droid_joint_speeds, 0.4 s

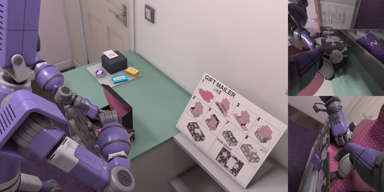R joints 65 42 -66 122 46 -59 3, 394 -26 818, 7 -3 -100, 41 91 0, 46, tips 16 17 124, 21 78 125, 4 77 126, -13 78 122. L joints 85 60 -108 127 -26 -35 24, 436 100 825, 80 3 -59, -3 100 0, 8, tips 12 -32 124, 21 -55 123, 4 -53 124, -12 -55 121. Torso joints 423. Base. Camera -14 -875 1817, 45 63 -64, 82 -57 1

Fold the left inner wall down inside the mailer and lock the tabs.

[0.00, 0.00, 0.00, 0.01, -0.01, 0.00, 0.01, 0.50, -0.004, 0.001, -0.001, 0.000, -0.002, -0.001, 0.000, 0.000, 0.000, 0.000, 0.000, 0.000, 0.40, 0.05, -0.16, 0.15, 0.70, 0.06, -0.23, 0.86, -0.005, 0.023, 0.002, 0.000, -0.007, 0.000, 0.000, -0.012, 0.002, 0.000, -0.009, 0.000, 0.001, 0.000, 0.000, 0.000]
